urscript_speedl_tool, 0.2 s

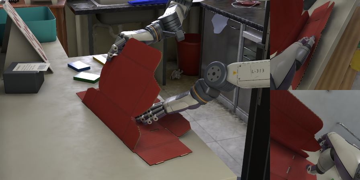R -51 407 1167, -51 81 -28, -71 -58 -39, 47, tips 15 4 123, 15 88 124, 6 44 74, -10 40 66, -22 39 60. L 108 553 1001, -11 99 3, 95 11 -28, 30, tips 55 -104 74, 27 -143 96, 5 -154 101, -17 -146 97, -40 -121 88. Base. Camera 1311, 0 39 92, 100 0 0

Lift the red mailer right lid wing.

speedl(in_tool([0.002, 0.156, -0.046, 0.57, 0.04, -0.01]), a=5) # right
rq_move(132) # right
set_thumb([0.000, 0.000, 0.000]) # right
set_index([0.000, 0.000, 0.000]) # right
set_middle([0.000, 0.000, 0.000]) # right
set_ring([0.000, 0.000, 0.000]) # right
set_little([0.000, 0.000, 0.000]) # right
speedl(in_tool([0.000, 0.000, 0.000, 0.00, 0.00, 0.00]), a=5) # left
rq_move(215) # left
set_thumb([0.000, 0.000, 0.000]) # left
set_index([0.000, 0.000, 0.000]) # left
set_middle([-0.005, 0.004, 0.006]) # left
set_ring([0.000, 0.000, 0.000]) # left
set_little([0.000, 0.000, 0.000]) # left
set_base([0.000, 0.000, 0.00])
